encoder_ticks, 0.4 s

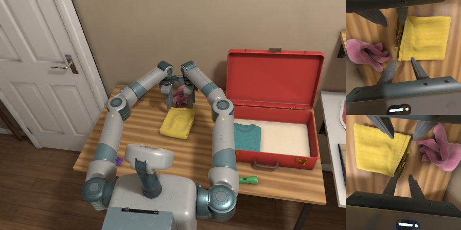R joints 95 4 -89 42 93 -95 -43, 785 -51 846, -1 0 -100, 99 -14 -1, 38. L joints 96 8 -91 46 94 -94 -56, 786 78 848, 1 1 -100, -100 8 -1, 54. Torso joints 523. Base. Camera -439 -251 2050, 67 18 -72, 14 -98 -11
3133,2089,1036,2525,3102,969,1555,38,3141,2134,1017,2576,3113,979,1412,54,523,0,0,2048

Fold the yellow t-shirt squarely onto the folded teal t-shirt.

3125,2069,1039,2466,3113,952,1518,38,3152,2217,998,2750,3140,995,1702,70,521,0,0,2048
